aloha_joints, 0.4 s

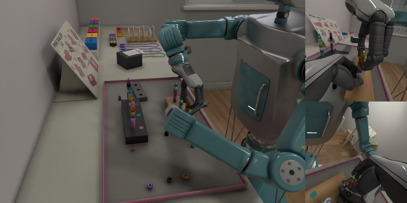R joints 99 11 -80 88 109 -70 -40, 434 82 136, 0 1 -100, -42 91 1, 24, tips 15 27 124, 24 65 125, 7 66 126. L joints 52 31 -35 94 100 -86 -3, 439 81 64, -64 -37 -67, -49 87 -1, 5, tips 17 -35 124, 24 -55 125, 6 -56 124. Torso joints 204. Base. Camera 686 693 547, -17 -83 -54, -98 18 3
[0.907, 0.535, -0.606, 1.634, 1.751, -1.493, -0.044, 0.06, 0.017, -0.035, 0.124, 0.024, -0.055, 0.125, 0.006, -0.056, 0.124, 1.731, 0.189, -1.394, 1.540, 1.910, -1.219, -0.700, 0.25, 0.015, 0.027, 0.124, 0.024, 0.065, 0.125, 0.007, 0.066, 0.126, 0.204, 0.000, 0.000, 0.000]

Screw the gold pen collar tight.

[0.907, 0.535, -0.606, 1.632, 1.752, -1.494, -0.044, 0.00, 0.017, -0.057, 0.115, 0.021, -0.043, 0.120, 0.006, -0.047, 0.120, 1.729, 0.183, -1.390, 1.524, 1.914, -1.231, -0.725, 0.20, 0.015, 0.029, 0.124, 0.024, 0.062, 0.125, 0.007, 0.062, 0.125, 0.204, 0.000, 0.000, 0.000]
